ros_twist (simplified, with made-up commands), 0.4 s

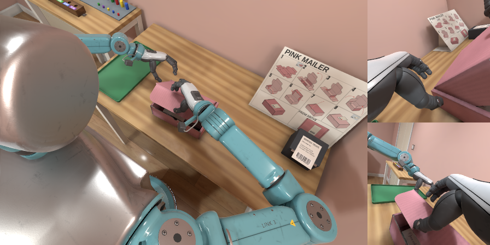R 412 -2 1000, -2 59 -81, 71 58 41, 60, tips 15 9 125, 21 85 125, 4 84 125. L 534 133 916, -5 -49 -87, -83 50 -24, 58, tips 14 -10 124, 22 -83 125, 4 -83 125. Base. Camera 112 -226 1553, 39 24 -89, 56 -83 2

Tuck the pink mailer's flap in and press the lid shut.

right_twist: {linear: {x: 0.002, y: 0.002, z: -0.017}, angular: {x: 0.00, y: 0.00, z: 0.00}}
right_gripper: {position: 0.060}
right_thumb: {thumb_x: 0.000, thumb_y: 0.000, thumb_z: 0.000}
right_index: {index_x: 0.000, index_y: 0.000, index_z: 0.000}
right_middle: {middle_x: 0.000, middle_y: 0.000, middle_z: 0.000}
left_twist: {linear: {x: 0.170, y: -0.033, z: -0.064}, angular: {x: -0.01, y: 0.33, z: 0.22}}
left_gripper: {position: 0.061}
left_thumb: {thumb_x: 0.000, thumb_y: 0.000, thumb_z: 0.000}
left_index: {index_x: 0.000, index_y: 0.000, index_z: 0.000}
left_middle: {middle_x: 0.000, middle_y: 0.000, middle_z: 0.000}
cmd_vel: {linear: {x: 0.000, y: 0.000}, angular: {z: 0.000}}
